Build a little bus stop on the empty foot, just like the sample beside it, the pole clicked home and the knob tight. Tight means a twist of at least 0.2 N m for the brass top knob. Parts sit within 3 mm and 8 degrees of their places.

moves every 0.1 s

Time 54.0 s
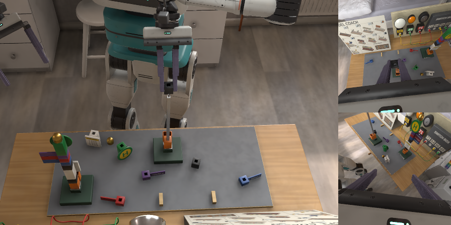C551 R385710461542582461432500427128e336667559 L496695433504582442400500493025e567640457

L500503500
hold
hold
hold
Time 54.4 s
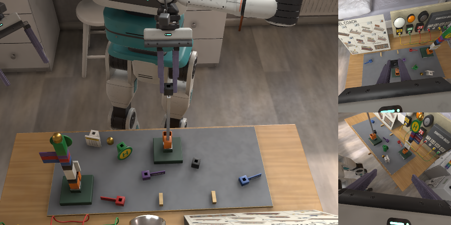C551 R385710461542582461432500427128e336667559 L496696433503582443400499494025e567641457

L500500500499499499500
L500501499
L500503499
L501505500
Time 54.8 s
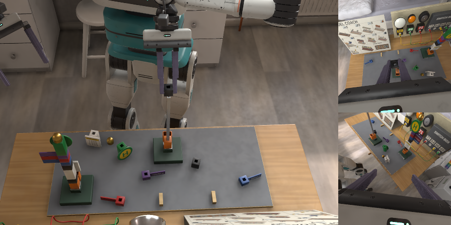C551 R385710461542582461432500427128e336667559 L496697432504581442400500493025e566641457

L501506500
L500506500
L500505500
L500505500
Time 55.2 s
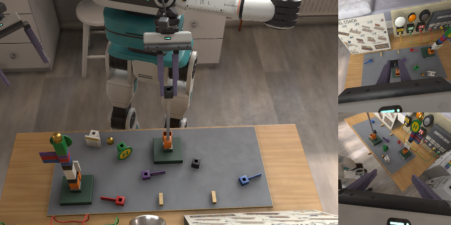C551 R385710461542582461432500427128e336667559 L496700432504581442400500493025e566642456

L500506500
L500506500e498499500
L500505500
L500504500
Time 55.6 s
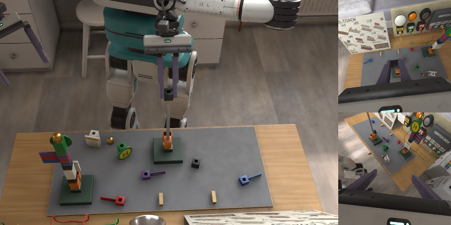C551 R385710461542582461432500427128e336667559 L496702432504581442400500493025e566642456

L500503500
hold
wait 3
L500500501
hold
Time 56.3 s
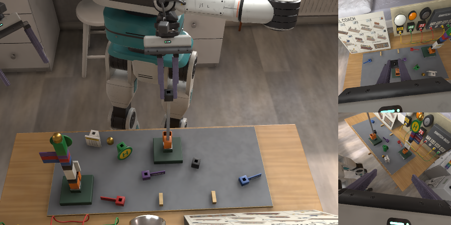C551 R385710461542582461432500427128e336667559 L496702432504581442400500493025e566642456

hold
L499512501
L499525501
L500538500
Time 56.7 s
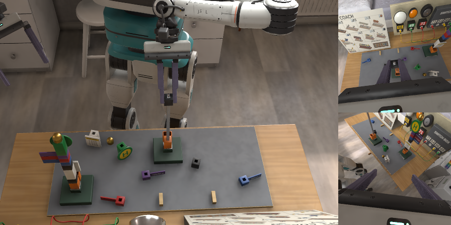C551 R385710461542582461432500427128e337667559 L496710432504581441400500493025e565645454

L500547500
L499551501e492525490
L499551501e491524491
L499551500500501500500
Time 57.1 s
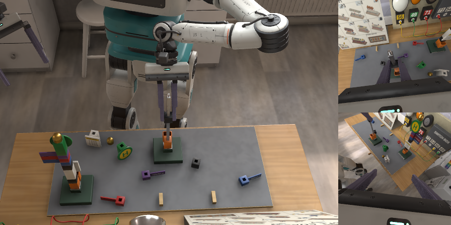C551 R385710461542582461432500427128e337666559 L496732432504581441400500493025e562656450

L500551500
L499548501
L499543501e491523496
L499533501
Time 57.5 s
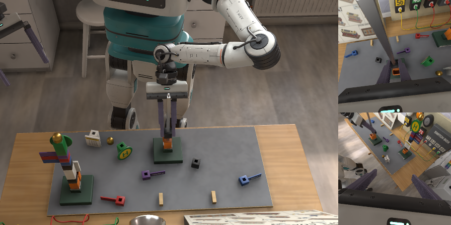C551 R385710461542582461432500427128e337667559 L496750432504581441400500493025e559669448

L499522501
L499511501
hold
hold
L500500500500500500500
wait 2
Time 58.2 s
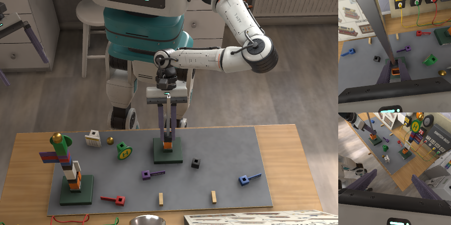C551 R385710461542582461432500427128e336667559 L496756432504581441400500493025e558672448

hold
L500500500500500500519
hold
hold
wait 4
